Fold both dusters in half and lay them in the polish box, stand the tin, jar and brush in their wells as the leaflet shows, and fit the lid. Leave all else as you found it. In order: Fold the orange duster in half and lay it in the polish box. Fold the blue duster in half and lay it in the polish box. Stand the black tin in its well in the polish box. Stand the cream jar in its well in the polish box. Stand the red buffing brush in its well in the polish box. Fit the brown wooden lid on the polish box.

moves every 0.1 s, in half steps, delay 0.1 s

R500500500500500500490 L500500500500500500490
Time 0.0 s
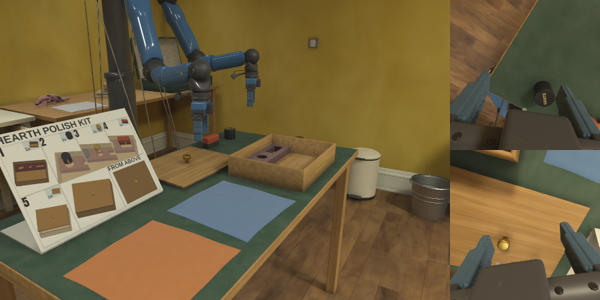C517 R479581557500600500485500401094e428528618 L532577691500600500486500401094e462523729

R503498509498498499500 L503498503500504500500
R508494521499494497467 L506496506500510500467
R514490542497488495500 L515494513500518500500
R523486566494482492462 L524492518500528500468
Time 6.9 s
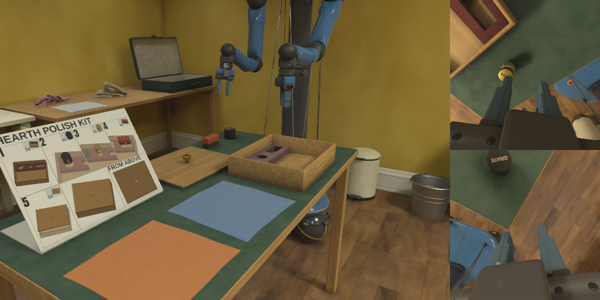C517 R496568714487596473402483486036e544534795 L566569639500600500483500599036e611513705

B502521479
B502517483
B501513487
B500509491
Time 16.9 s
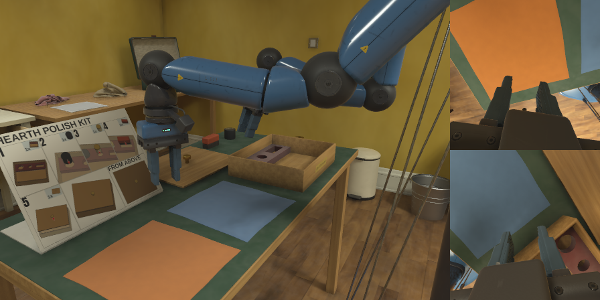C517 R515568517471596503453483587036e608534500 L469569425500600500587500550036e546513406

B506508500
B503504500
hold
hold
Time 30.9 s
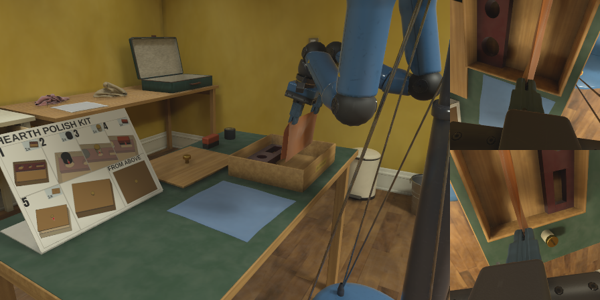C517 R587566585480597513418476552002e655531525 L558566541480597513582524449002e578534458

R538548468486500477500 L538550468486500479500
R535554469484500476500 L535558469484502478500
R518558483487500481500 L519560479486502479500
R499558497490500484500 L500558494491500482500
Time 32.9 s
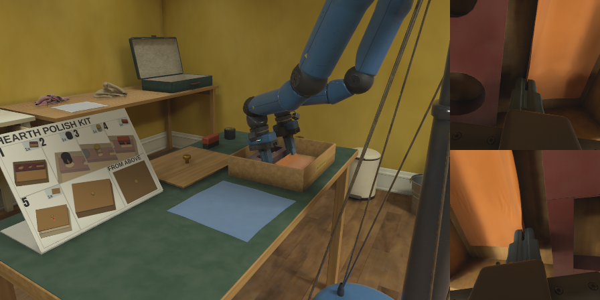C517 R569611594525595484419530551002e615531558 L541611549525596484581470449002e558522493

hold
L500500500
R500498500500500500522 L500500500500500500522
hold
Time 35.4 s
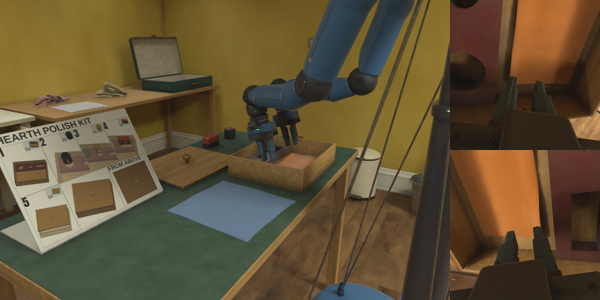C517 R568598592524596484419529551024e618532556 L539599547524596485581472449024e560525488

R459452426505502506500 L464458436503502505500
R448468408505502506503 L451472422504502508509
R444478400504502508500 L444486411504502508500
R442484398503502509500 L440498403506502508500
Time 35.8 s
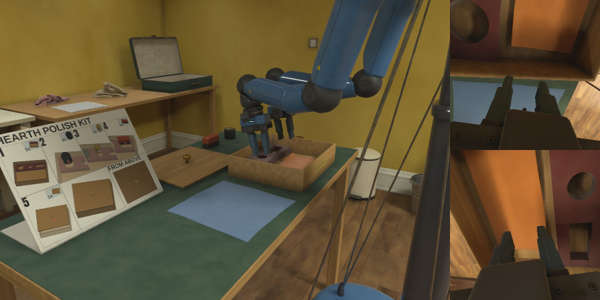C517 R558588575520597488419523553034e620533550 L530590533520597488582477447034e563530475

R441490395505502510500 L441508402506504508500
R439494395505502510500 L441514402503504509500
R441498395503502509500 L440522403503502509500
R440504397503502509503 L440528403505502510500
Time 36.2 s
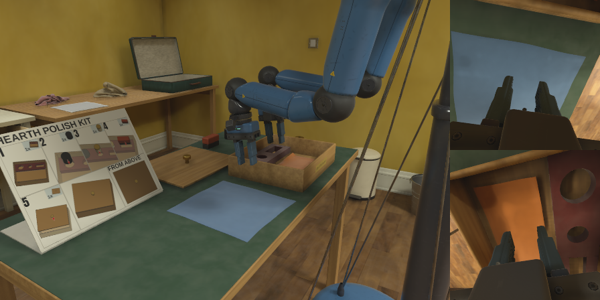C517 R545586552513599492418515555034e617532546 L517592511514599492582484445034e567533463

R444518400505502510500 L440532403505504510500
R447532403506504508500 L440534405503504509500
R451552411504504508500 L443538408503502509500
R453566418503502509500 L446542412503502509500
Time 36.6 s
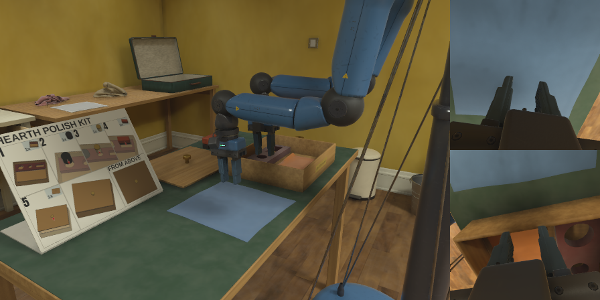C517 R533591530507600497418507557037e610531541 L504599490507600496581492443034e570534456

R460574428503502509500 L451546422503502509500
R467576439504502508500 L458546434504502508500
R476570457503502505500 L468544450502502507500
R484558472 L479540466
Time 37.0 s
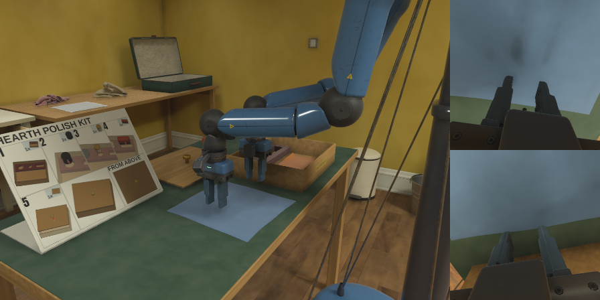C517 R525608515502600500419501559037e599526534 L494609474502600499581498441034e569534454

R492540487 L488530484501500503500
R497524495499500502500 L495520494
R500512500 L500510500
hold
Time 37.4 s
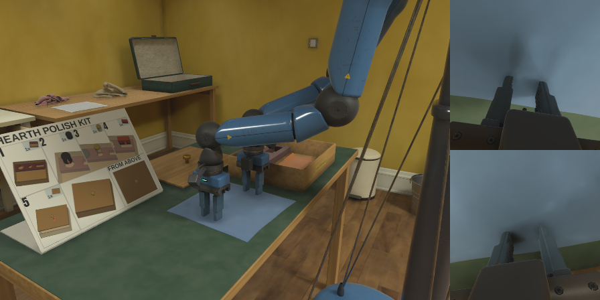C517 R523616513501600500419501559037e593523531 L492615470500600500581500441034e567534454

hold
hold
R500500500 L500502500
R500506500499500502500 L501510496
R501512498 L502518494
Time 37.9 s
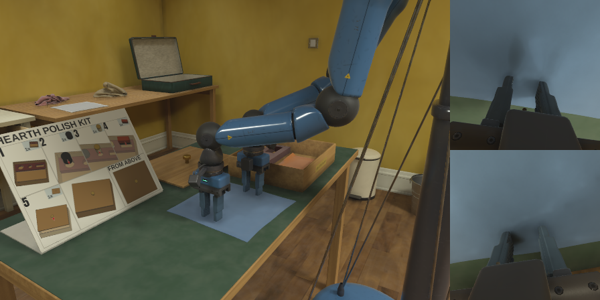C517 R523616513500600500419500559037e593522531 L492615471500600500581500441034e567534454

R501512498 L499514496
R501512498500500500497 L499514496498500499500
R499510497 L499512496
R499508496501500498490 L497510495498502499490
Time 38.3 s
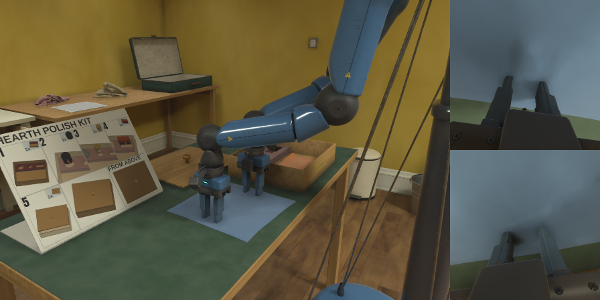C517 R523616513499600500419500559037e591522531 L492616470500600500581500441034e566533454

R499508496500500500490 L498510493
R497508495499500502490 L498510493500500500490
L496510492
R495508494500500500490 L496508492498500499490
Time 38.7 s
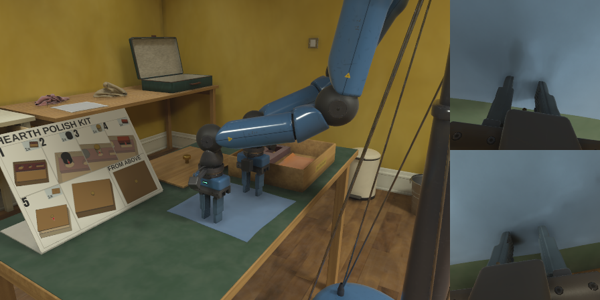C517 R523616513500600500419500559033e591522531 L492616470500600500581500441025e566534454

R495506494500500500490 L496508492498500499490
R495506496499500502490 L495508494500500500492
R497508497499500502491 L495508494500500500493
R497508497500502500493 L497508495498500499495
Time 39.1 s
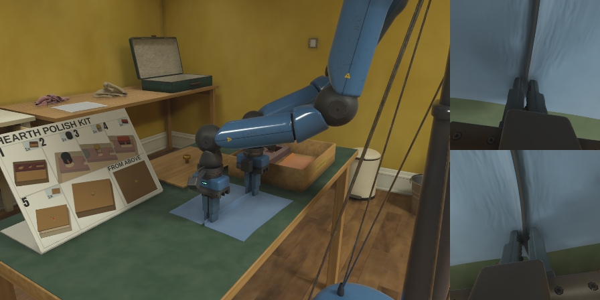C517 R522616512500600500419500559014e591521530 L491616469500600500581500441006e566534454

R497508497 L495508494
R497508497500500500495 L496508492
hold
hold
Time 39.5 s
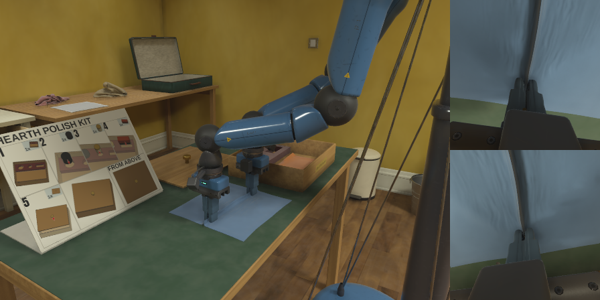C517 R522616511500600500419500559002e590521530 L491616469500600500580500441002e565534454

hold
hold
R497494497499500502500 L497494495499500502500
R497478497501500504500 L497478495501500504500
R498450499504500508500 L496450499506500508500
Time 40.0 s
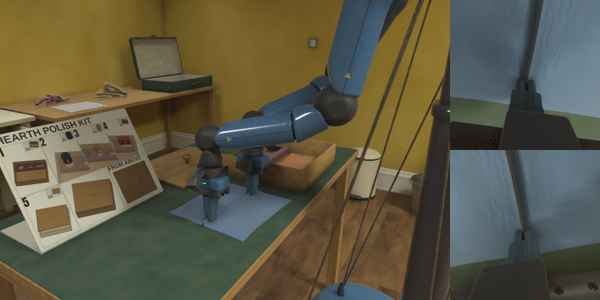C517 R522616511499600500419499559002e591522530 L491616468500600500580500441002e566534454

R502424501507500511500 L502424501507500511500
R506404502511500512500 L504402501508500513500
R504392501510500514500 L502390501510500514500
R499388502510500514500 L500388500510500514500
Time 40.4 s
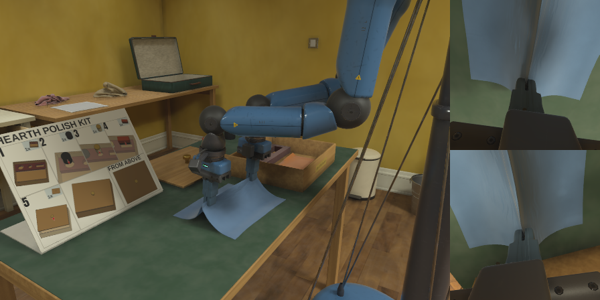C517 R522600511492600505420490559002e602527532 L491600468492600505580510441002e574534452

R499390502513500512500 L499390502510500514500
R504396508511500512500 L504396508511498512500
R514406515509500511500 L512406514509498511500
R530426531508500509500 L530428531508500509500
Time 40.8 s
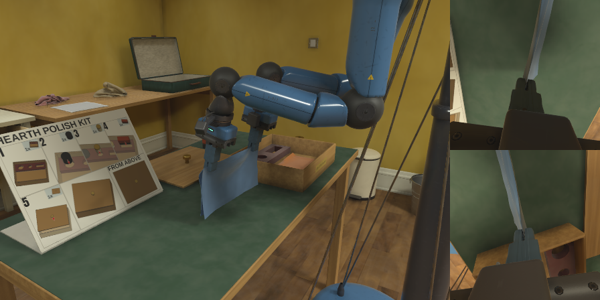C517 R522576512481597513421477557002e608529532 L491576469481597513579523443002e580535451

R546450548506500506500 L548450547506500508500
R559474565503498503500 L564472562
R570490577 L573490574502498501500
R575500581502498501500 L578500579
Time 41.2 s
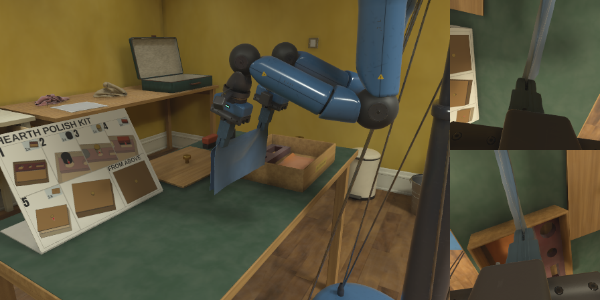C517 R532564521476596516422471556002e618532536 L501564478476596516578529444002e588534449

R577502581 L580502580500498500500
R577502581 L580502580
R577500581500498500500 L580500580503498499500
R575500581 L580502580
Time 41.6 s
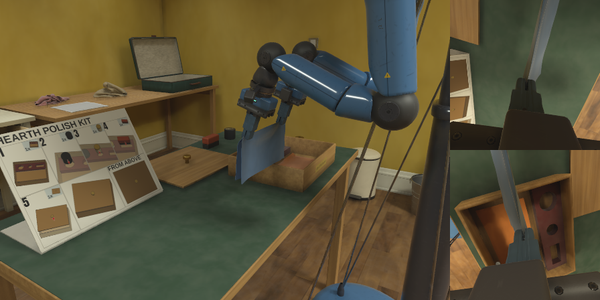C517 R549564539475596516421471555002e638535543 L519564496475596515578529445002e593533440

R575502581503498499500 L581502580501498498500
R576502583503498499500 L581502580501498498500
R576502583502498501500 L580502580501498498500
R575500581502498501500 L580502580501498498500
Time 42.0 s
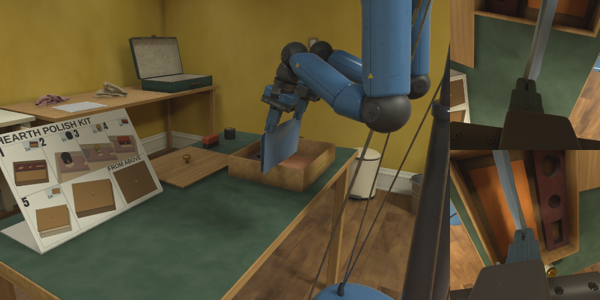C517 R566564558475596515420471553002e656532540 L537564513475596515579530447002e586533437

R576500579 L580500580500498500500
R567500572 L572500571500498500500
R556500560503498499500 L561502559501498498500
R541500542 L542502545
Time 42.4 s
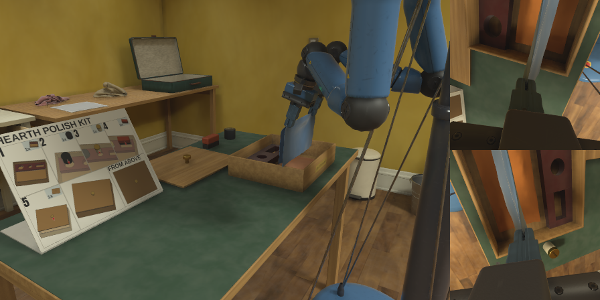C517 R582564575475596515420471552002e663529526 L554564530474595515580530448002e579534446

R525500527 L524500529
R512500514 L512500514
R503500503500500500500
R500500500
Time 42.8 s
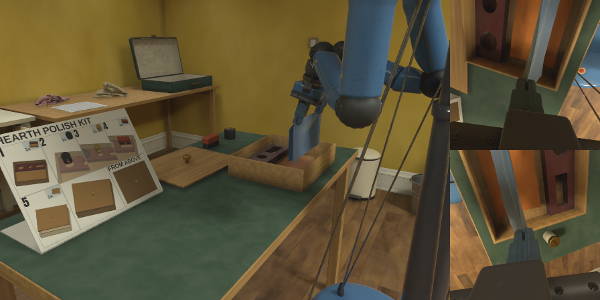C517 R589564581475596515419471551002e661528520 L561564537475596515581529449002e578535453

hold
hold
hold
hold
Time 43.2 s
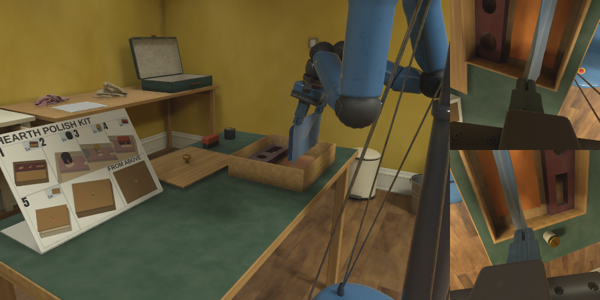C517 R589564581475596515419471551002e660528520 L561564537475596515581529449002e578535453

hold
R501500498 L501500498
R503506497499500497500 L505506497499498497500
R509514497496500492500 L509514497496498492500
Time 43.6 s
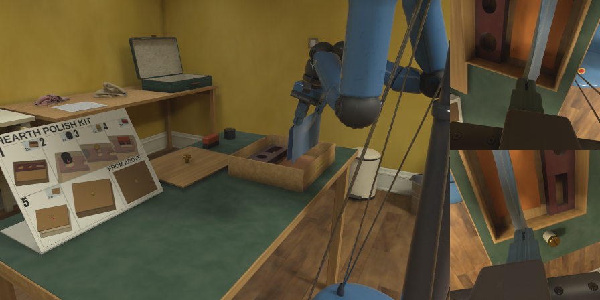C517 R589565581475596515419471551002e661528520 L561565537475596515581529449002e578535453

R517526493492500485500 L515526492492500485500
R522536490488500479500 L520536490488500479500
R525546489486500477500 L525544489486500477500
R522552490486500477500 L523552488486500477500
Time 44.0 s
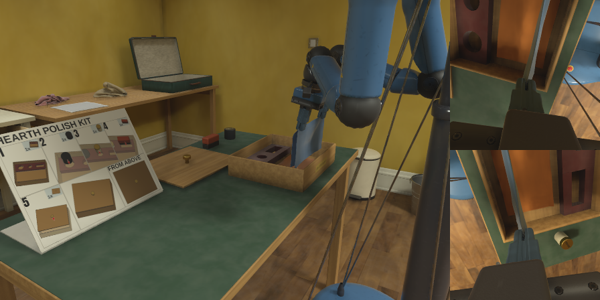C517 R592570580485598509417483553002e659529522 L564570535485598509584517448002e578535453

R511554497488500479500 L510556495488500479500
R496554505490500484500 L497554503490500484500
R479554514492500487500 L479554514494500487500
R463554524493500489500 L463554524493500489500
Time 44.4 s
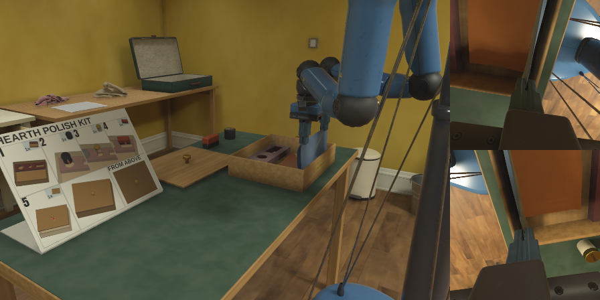C517 R595582579500600500416500554002e654531527 L566582534500600500585499447002e578534456

R452552531493500489500 L451552529493500489500
R447550534494500487500 L448550532494500487500
R448546532492500487500 L448546532494500487500
R453542529492500487500 L451542529491500489500
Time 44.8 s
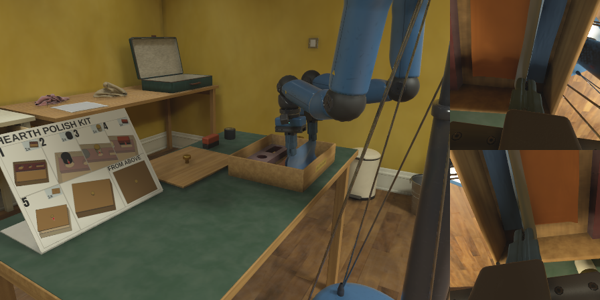C517 R585594585510599494416511553002e641534538 L557594540510599494584488447002e574533467

R455538528494500487500 L454538527491500489500
R458536527493500489500 L458536527493500489500
R464532522493500489500 L464532522493500489500
R471526518495500490500 L469526517495500490500
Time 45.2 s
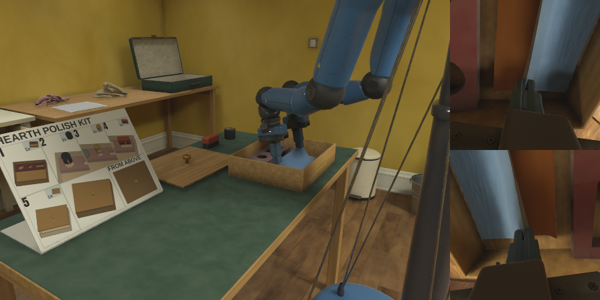C517 R575604592519597487418523552002e626534551 L546603547519597488583477448002e565528482

R479518514495500494500 L479518512495500494500
R487510508497500497500 L487512506497500497500
R495504503 L495504503
R500500500
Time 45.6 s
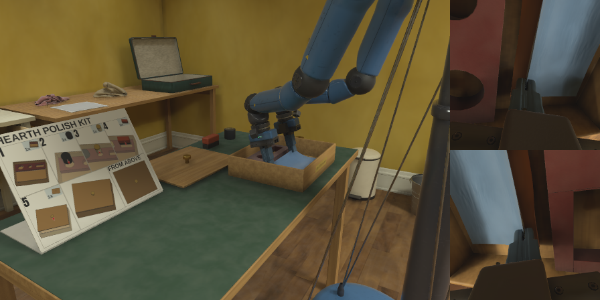C517 R569608595525595484419530551002e617531558 L541608550525596484581471449002e559523492

hold
L501500498
hold
hold
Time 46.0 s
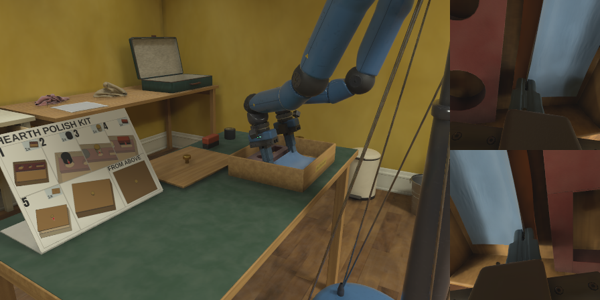C517 R569608595525596484419529551002e616531558 L541608550525596484581471449002e559522492

R500500500500500500522 L500500500500500500522
hold
hold
hold
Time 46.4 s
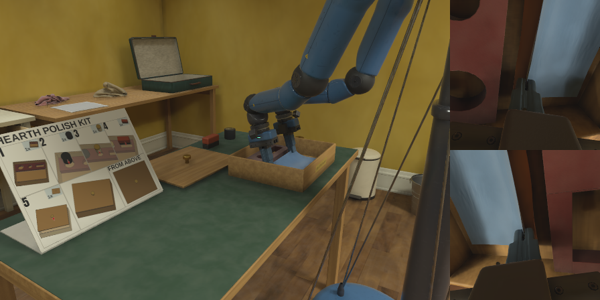C517 R569608595525596484419529551002e616531558 L541608550525596484581471449004e559523492

hold
hold
hold
hold
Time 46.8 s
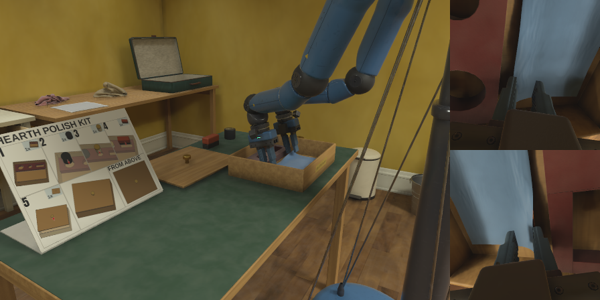C517 R569608595525596484419530551024e616531558 L541608550525596484581471449024e559522492

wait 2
R500486500 L500484500
R502470501500500500503 L501466498500500500503
R504450501 L498446493502496501500
R507434504501504503523 L493428483502492501516
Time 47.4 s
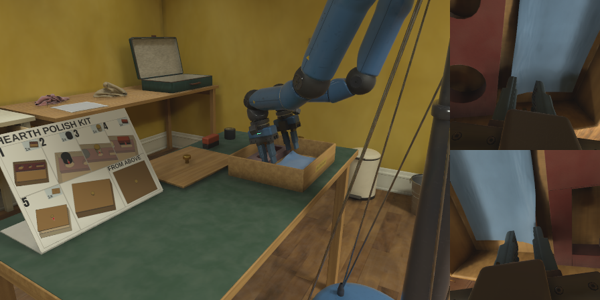C517 R570604595525596484419530551024e617531557 L541603550525596485581471449024e560524491

R519432512500512506500 L485424462505484504500
R534438524499520510540 L475428442509474505530
R549454537501528515533 L465442420510464507500
R561470545503536518530 L456454402513456511506
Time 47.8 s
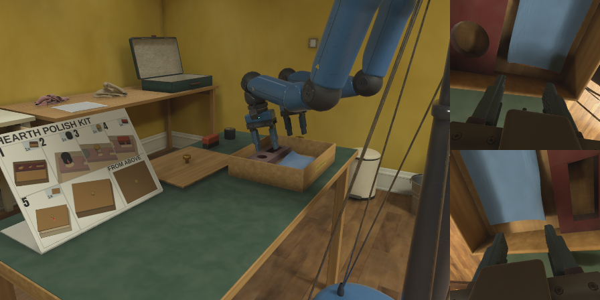C517 R575590599516597482424524560061e622533555 L536587540523597494589476461055e563529478

R570478552502540520500 L452462394513452512500
R573478555504542520500 L449464391512450514500
R574476557504544520500 L447466389512450516500
R572476557507542519500 L449466389510452516500
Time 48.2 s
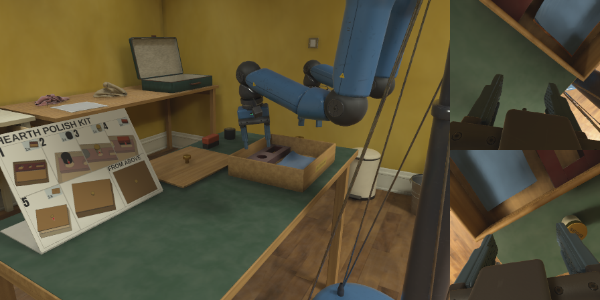C517 R590584611495598482444512582084e631534552 L525578517512599511599488494060e573534457

R565480552507536517500 L452470401508456515500
R555484545506532514500 L457474417506462514500
R540486534505524510500 L469482440503472509500
R525492521505514506500 L481490460500482506500
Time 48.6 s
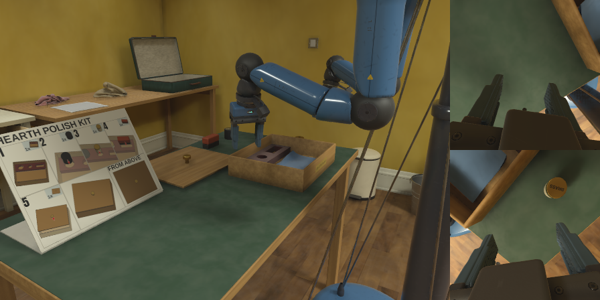C517 R604580621478597491467502594084e634534550 L516572497497598519597498524060e584534448

R512496510504506501500 L490496480
L495498494499498502500
hold
hold
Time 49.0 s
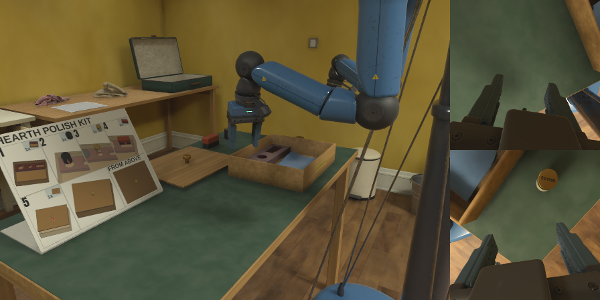C517 R606579623476597493471499596084e635534550 L514571493494598519595500530060e586534448

hold
B499499500
B498495500
B497489500
B496484500
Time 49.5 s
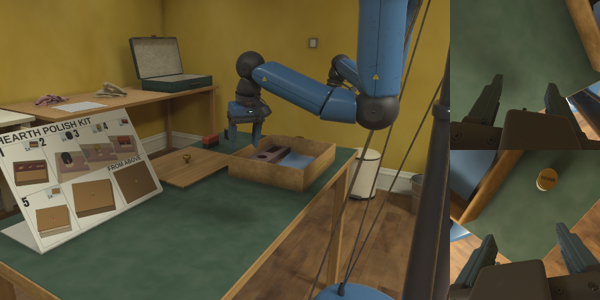C517 R607579624477597494471499596084e636534550 L514571494494598519595500530060e587534448

B494480499
B493477499
B492473499
B490470499
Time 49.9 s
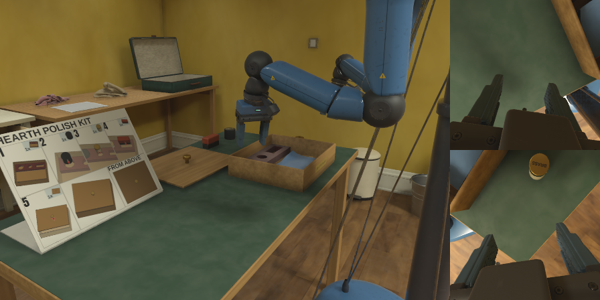C517 R614579630477597494471499596084e642534556 L521571500494598519596500530060e594534454

B489467499
B489463499
B488460499
B487458498
